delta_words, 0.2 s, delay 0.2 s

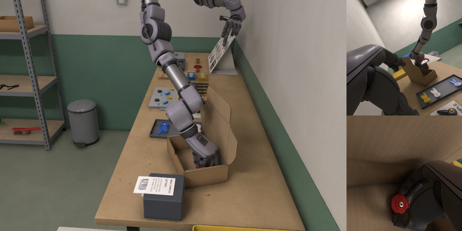R 117 630 857, 0 100 0, 89 0 -46, 33, tips 15 20 124, 22 69 125, 5 67 125, -12 43 55, -28 40 51. L 259 317 1490, -32 82 -48, 15 54 83, 96, tips 15 12 123, 26 -105 124, 5 -106 125, -11 -40 66, -27 -38 60. Base. Camera 1468, 0 44 90, 100 0 0

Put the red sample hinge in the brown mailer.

R up 4 tipaway 0 open 3t500498500i500501500m500501500r500500500l500500500 L right 0 tipaway 0t500500500r500500501l500500500 B500500500
